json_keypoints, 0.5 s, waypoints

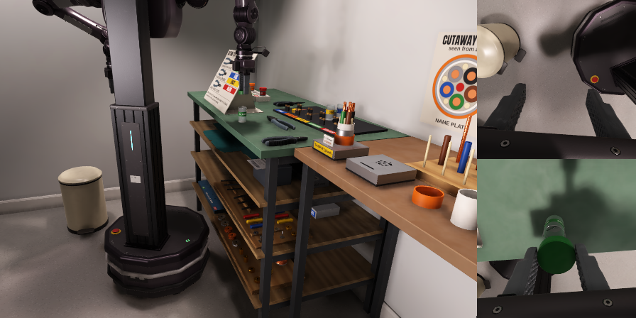R -31 -435 982, 0 0 -100, -87 -50 0, 40. L 233 283 902, 0 0 -100, -50 -87 0, 66. Base. Camera -1353 -658 1187, 92 17 -35, 18 -98 2
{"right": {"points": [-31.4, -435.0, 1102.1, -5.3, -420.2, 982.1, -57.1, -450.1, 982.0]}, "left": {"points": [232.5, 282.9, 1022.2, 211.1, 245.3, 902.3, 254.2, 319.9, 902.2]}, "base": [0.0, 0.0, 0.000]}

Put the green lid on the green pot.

{"right": {"points": [-31.2, -436.4, 1101.6, -9.6, -423.6, 981.5, -52.9, -449.1, 981.6]}, "left": {"points": [231.8, 281.0, 1023.0, 209.8, 243.8, 903.1, 253.9, 317.9, 903.0]}, "base": [-1.0, -0.6, 0.000]}
